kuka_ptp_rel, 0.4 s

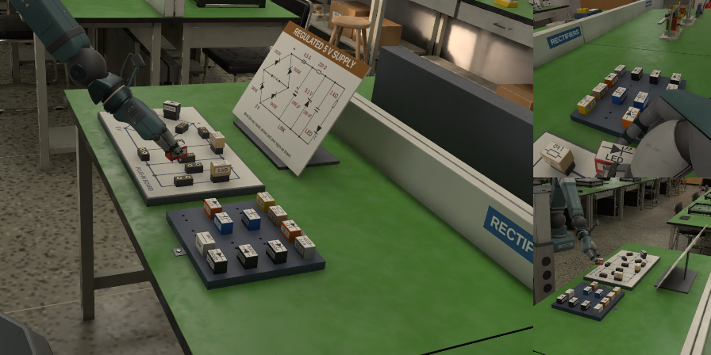R joints 104 18 120 -8 62, -42 -572 95, 41 -54 -73, -85 -52 -9, 7, tips 12 32 124, 15 64 125, 7 45 63. Torso joints 529. Base. Camera -1311 -706 664, 90 -4 -44, 0 -100 10

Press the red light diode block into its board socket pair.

GRIP(0.0)
SET_base({forward 48.0, left -1.1, turn_left -2.75})
